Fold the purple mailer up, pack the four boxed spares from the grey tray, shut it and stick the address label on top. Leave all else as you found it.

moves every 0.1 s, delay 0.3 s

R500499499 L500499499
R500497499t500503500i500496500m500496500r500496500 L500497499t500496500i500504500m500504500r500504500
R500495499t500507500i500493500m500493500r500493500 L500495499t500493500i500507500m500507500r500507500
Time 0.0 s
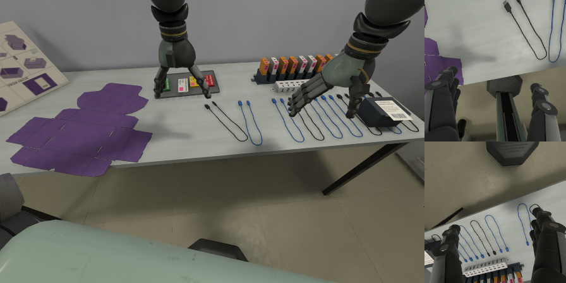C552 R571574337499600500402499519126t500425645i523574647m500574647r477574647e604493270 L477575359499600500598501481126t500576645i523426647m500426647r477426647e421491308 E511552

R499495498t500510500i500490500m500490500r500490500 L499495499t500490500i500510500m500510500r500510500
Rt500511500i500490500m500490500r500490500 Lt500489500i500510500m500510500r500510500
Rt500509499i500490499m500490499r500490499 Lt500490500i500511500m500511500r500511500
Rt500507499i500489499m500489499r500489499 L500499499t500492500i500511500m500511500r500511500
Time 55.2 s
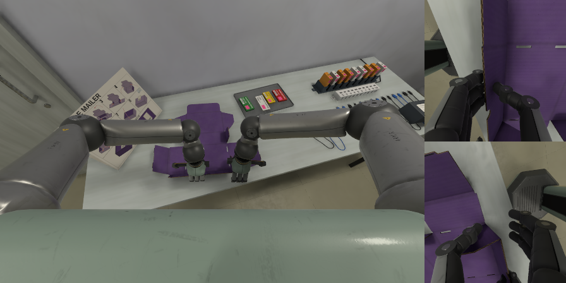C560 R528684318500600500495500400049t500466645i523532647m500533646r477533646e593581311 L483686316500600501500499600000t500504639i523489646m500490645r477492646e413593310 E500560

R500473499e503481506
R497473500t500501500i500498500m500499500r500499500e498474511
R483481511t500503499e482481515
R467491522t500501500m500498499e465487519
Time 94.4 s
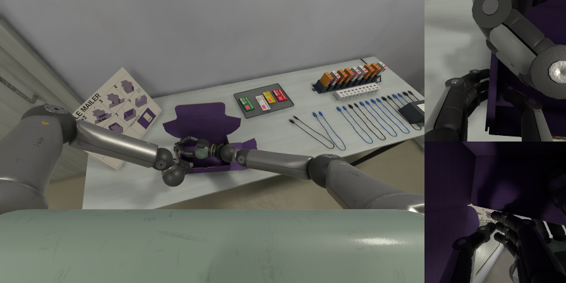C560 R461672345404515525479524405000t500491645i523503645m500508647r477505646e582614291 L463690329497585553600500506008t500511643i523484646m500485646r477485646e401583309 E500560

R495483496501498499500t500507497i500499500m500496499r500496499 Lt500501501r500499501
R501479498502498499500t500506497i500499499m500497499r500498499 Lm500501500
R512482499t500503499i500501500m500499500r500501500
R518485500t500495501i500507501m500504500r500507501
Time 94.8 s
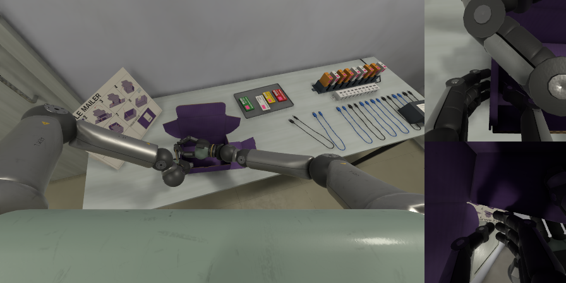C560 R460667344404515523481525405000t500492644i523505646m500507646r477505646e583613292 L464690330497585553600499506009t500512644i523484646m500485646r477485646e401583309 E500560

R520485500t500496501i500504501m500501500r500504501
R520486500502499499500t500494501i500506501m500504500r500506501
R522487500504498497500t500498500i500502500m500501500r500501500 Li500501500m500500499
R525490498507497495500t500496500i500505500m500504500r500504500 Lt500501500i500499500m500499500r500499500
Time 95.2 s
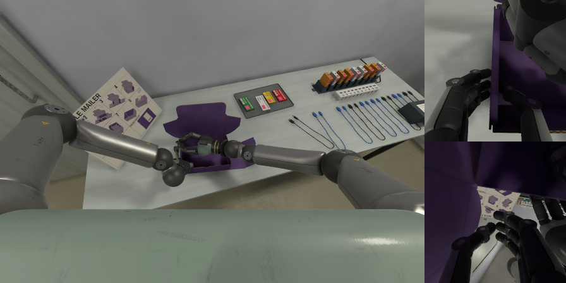C560 R468661344404516523482526405002t500490644i523509646m500509646r477509646e591608293 L464690330497585553600500506009t500512645i523485646m500485647r477484647e401583309 E500560

R528493495511496493500t500499500i500501500m500501500r500501500 L500499499t500500499i500500499m500499500r500501500
R530495493515494490500t500496500i500504500m500504500r500504500 L501495498500503496500t500501500i500499500r500499500
R531497492518493488500t500493500i500506500m500507500r500507500 L500489499500507489500t500501500i500498500m500498500r500498500
R532500492520492487500t500497500i500503500m500503500r500503500e522473503 L497485500501509485500t500503500i500497500m500497500r500497500e482461504
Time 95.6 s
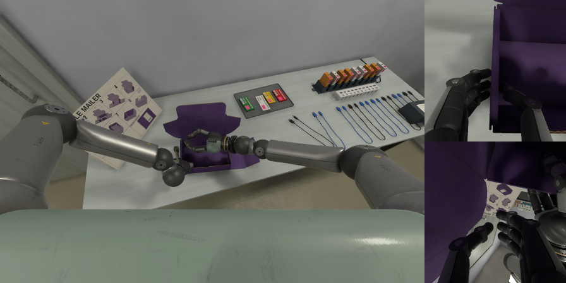C560 R479657343405522521489540409008t500487645i523512647m500512646r477512647e602601293 L464690329498585553600499506010t500512644i523484646m500485646r477484647e401583309 E500560

R532501491521492486500t500495500i500505500m500505500r500505500e521473501 L496481499501510483500t500507500i500494500m500494500r500494500e463477484
R532501491521492485500t500498500i500502500m500501500r500501500e521474498 L496478499501512481500t500510500i500493500m500494500r500494500e451488469
R535501489523491484500t500495500i500505500m500505500r500505500e522474495 L496473500502513479500i500495501m500496500r500496500e449490461
R538501488525490483500t500498500i500501500m500501500r500502500 L497470500502511479500t500504501i500500501m500501500r500501500e452491457
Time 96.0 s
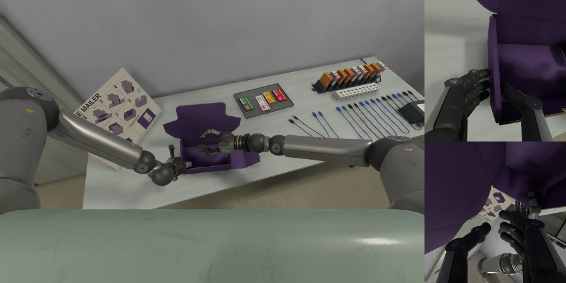C560 R491657340408533519507563423016t500482645i523516647m500516646r477516647e612589293 L463684329520583552598481494015t500515644i523481646m500482646r477481647e392570309 E500560

R539501488525490483500t500495500i500504500m500504500r500505500 L501475502491496483500t500504500i500500501m500499500r500499500e466494465
R539501489525491484500t500498500i500501500m500501500r500501500 L504484503478481488500i500501500e481498478
R536502491521491485500t500495500i500505500m500505500r500504500 L505488505472474491500t500502500r500499500e493502490
R531502494517491487500t500499500i500502500m500502500r500501500 L505489506470472492500t500502500i500499499e503497505
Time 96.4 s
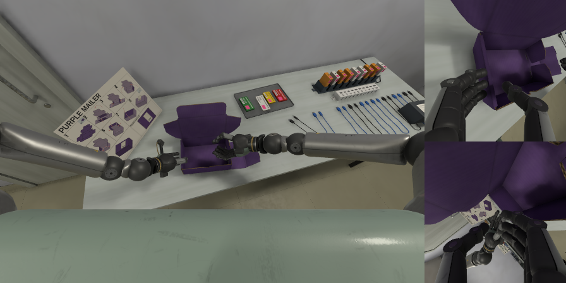C560 R508658336416549522535581453023t500479645i523519647m500519646r477520647e623578289 L464673330547575546588453488025t500522645i523478647m500479646r477479647e374566293 E500560

R525501496513492490500t500496500i500505500m500505500r500505500 L506491507471470493500i500499500m500499500e512493518
R521501497508493492500t500499500i500501500m500501500r500502500 L509493507473468496500m500499500r500499500e521493527
R518500499505494494500t500495500i500504500m500504500r500505500 L513495507476466501500i500499500
R517500500504494495500t500498500i500501500m500501500r500501500 L517497508478465505500t500501500i500499500m500498500
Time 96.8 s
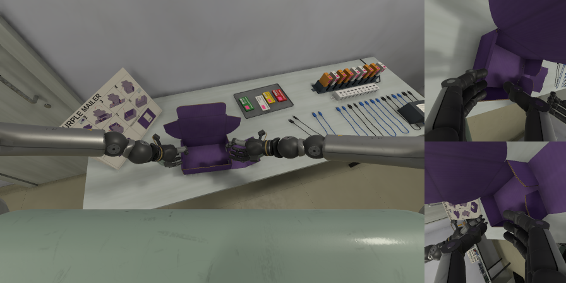C560 R523659333423559526556581483031t500475645i523524647m500524646r477524647e629571283 L466668332540587528571451551030t500524645i523477647m500477647r477477647e373565294 E500560

R516501500502495495500t500495500i500504500m500504500r500504500 L520500508480464508500r500499500
R514500501501495496500t500499500i500501500m500501500r500501500 L521504509482464512500t500502500i500499500r500499500
R513500501500495497500t500496500i500504500m500504500r500504500 L522511509483465514500i500499500e570505538
R512500501499495497500t500499500i500501500m500501500r500501500 L521518509484466514500e571513529
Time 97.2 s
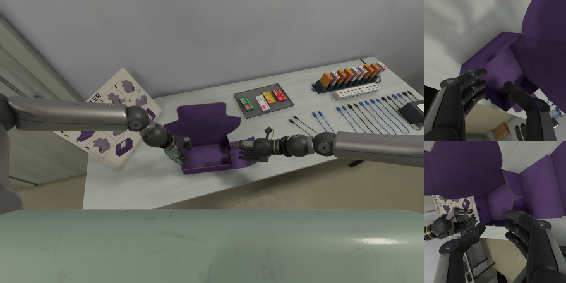C560 R530660333426564523564577492037t500472645i523527647m500526646r477527647e632567280 L473668336521597514534479592032t500525645i523476647m500476647r477476647e389565308 E500560

R512500502499495496500t500496500i500505500m500505500r500504500 L515529506489475511500e555521515
R511500502499495496500t500499500i500501500m500501500r500501500 L507540501495487506500e536526504
R509499502498495497500t500496500i500504500m500504500r500504500 L500545499e521526498
R509499502498495497500t500499500i500501500m500501500r500501500 L498544499500499500500
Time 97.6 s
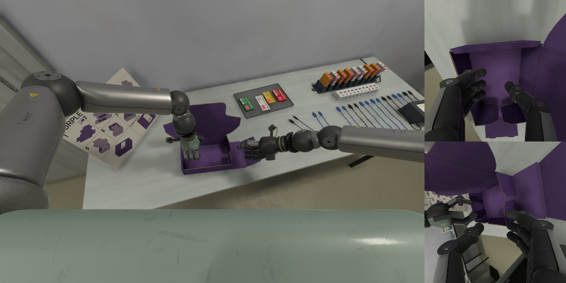C560 R535660334428567517568574497043t500469645i523530647m500530646r477530647e631565280 L479679339501600499494501600034t500527645i523475647m500475647r477476647e415570320 E500560

R510499502498495497500t500495500i500504500m500504500r500504500 L499532499
R511500502498495497500t500499500i500501500m500501500r500501500 L500517499
R510501502498495497500t500495500i500504500m500504500r500504500 L500509499
R510501503498495497500t500499500i500501500m500501500r500501500 L499510498t500501501
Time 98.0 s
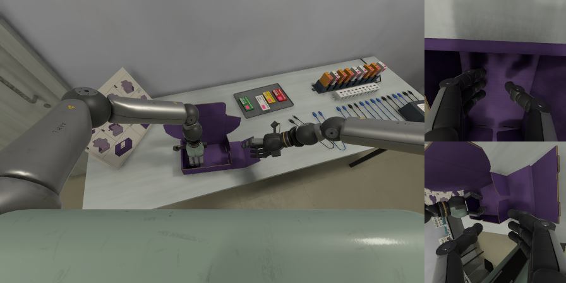C560 R541660335430570510571571500048t500467645i523532647m500532646r477532647e632562282 L480694339500600498492502600033t500526644i523475647m500475647r477476647e423580318 E500560

R510501504498495497500t500495500i500504500m500504500r500504500 L499511498
R510502504498496497500t500499500i500501500m500501500r500501500
R510503504498496497500t500495500i500504500m500504500r500504500
R510505504498495497500t500499500i500501500m500501500r500501500 Lt500502502
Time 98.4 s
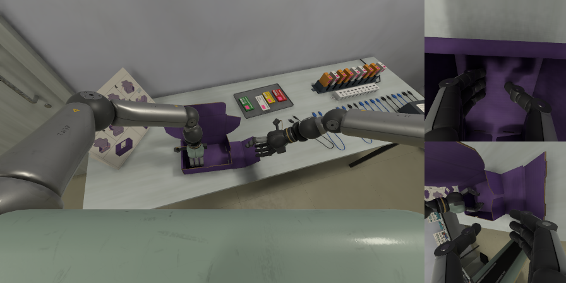C560 R546661337432574503574568503053t500464645i523535647m500535646r477535647e630561286 L480695340500600499492501600033t500526644i523475646m500475646r477475646e423581319 E500560

R509514504498495498500t500496500i500504500m500504500r500504500
R507522503498497498500t500493500i500507500m500507500r500507500
R503517501499498498500t500490500i500510500m500510500r500510500 Lm500500501
Rt500488500i500512500m500512500r500512500
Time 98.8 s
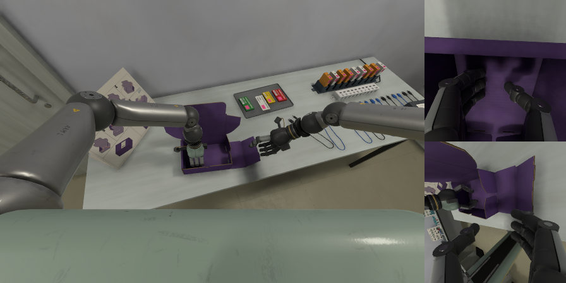C560 R550666339435576496576565506059t500461645i523537647m500537646r477537647e627561290 L480695340500600499492501600033t500525644i523475646m500475646r477475646e423581319 E500560

Rt500487500i500512500m500512500r500512500 Lt500504503
Rt500487500i500512500m500512500r500512500
Rt500487500i500512500m500512500r500512500
Rt500489500i500510500m500510500r500510500
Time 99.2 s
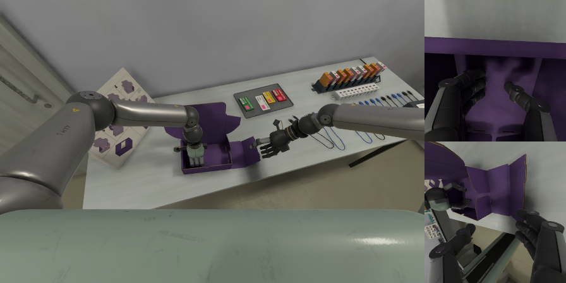C560 R551669339436577495576564507081t500451645i523549647m500549647r477549647e626562292 L480694340500600499492501600033t500525644i523475646m500475647r477474646e423581319 E500560

Rm500506500 Lt500505502
R499499501 Lt500506502
Lr500502500
Li500501500m500501500
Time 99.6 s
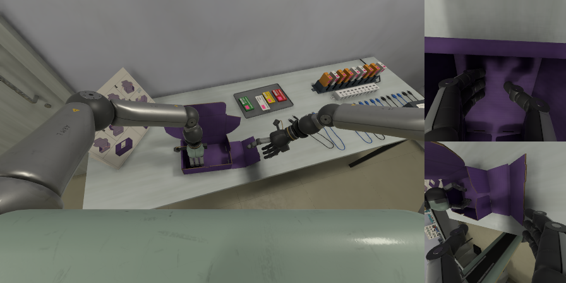C560 R551669339436577495576564507106t500438645i523562647m500561647r477562647e626562292 L480694340500600500492500600033t500525645i523474647m500474647r477474647e422581319 E500560

Lt500507502
Li500501500
R500507503 L499510498
R500522507500498500500 L499508498t500507502
R498532509 L499507498
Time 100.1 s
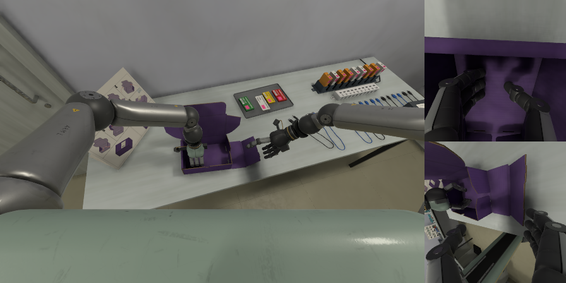C560 R551669339436577495576564507108t500436645i523562647m500562647r477562647e626562292 L480694340500600500492500600033t500525645i523475647m500475647r477475646e422581319 E500560

R493531509500498501500 Lt500507503r500502501
R487524505500498502500 Lt500508503
R479513500500499502500
R474506497500500502500 Lt500508502
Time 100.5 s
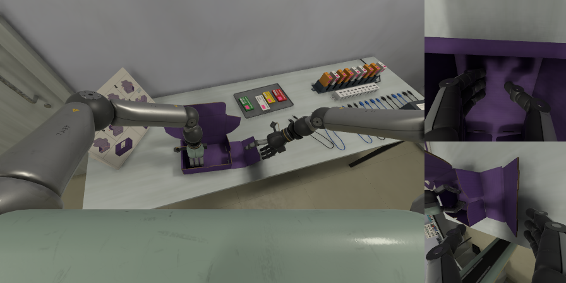C560 R549682342435576492575565509108t500436645i523562647m500562647r477562647e619569297 L480694340500600499492501600033t500526645i523475647m500475647r477475647e422581319 E500560

R473502496 Lr500501500
R477498497 Lt500508502
R485492498
R491484499
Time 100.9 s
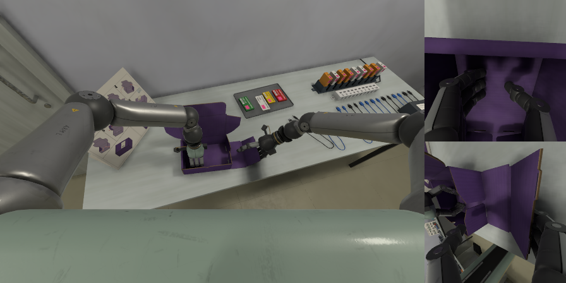C560 R539684342433574492573567509108t500436645i523562647m500562647r477562647e614574300 L480694340500600500492500600033t500526645i523476647m500475647r477476647e422581319 E500560

R491477499
R487473499500500501500e504485501 Lt500508502r500500499
R483470498499500503500i500499500r500499500
R479469498499500504500
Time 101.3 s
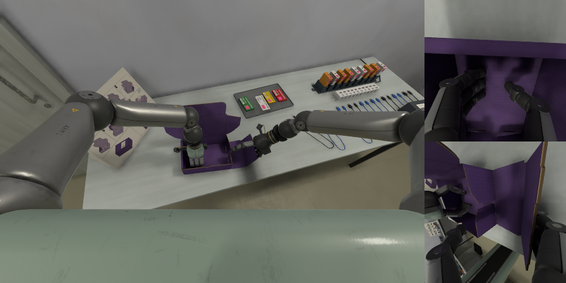C560 R534677341433574492573567509109t500436645i523563647m500563647r477563647e615571300 L480694340500600500492500600033t500526645i523476647m500475647r477476647e422581319 E500560

R475471497499500506500i500498499r500498499 Lt500509502r500499500
R472475496499500507500m500498500
R475483497499500507500 Li500499500
R489493499499500507500i500499500r500498500 Lt500509502m500499500
